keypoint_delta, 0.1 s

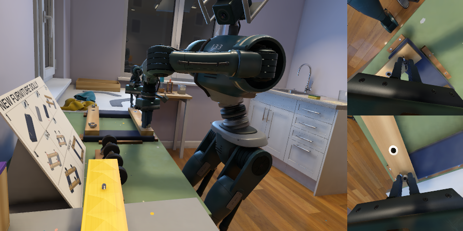R -209 300 1404, 0 100 0, -99 0 -14, 17. L -92 303 1034, 0 100 -1, -64 0 -77, 17. Base. Camera 370, 3 23 97, 99 -11 0

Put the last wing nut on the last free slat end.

R500504499495500499505500501 L499500501503500504497500497 B500500500
